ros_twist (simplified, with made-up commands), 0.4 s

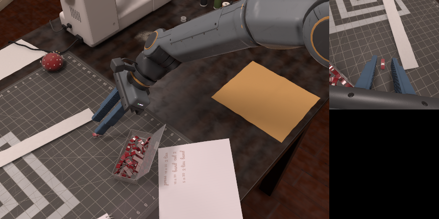R 480 668 951, -18 64 -75, 96 26 -1, 34. Camera -87 519 1682, 64 -2 -77, -3 -100 0

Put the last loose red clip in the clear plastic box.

twist: {linear: {x: -0.003, y: 0.010, z: -0.022}, angular: {x: 0.00, y: 0.00, z: 0.01}}
gripper: {position: 0.034}
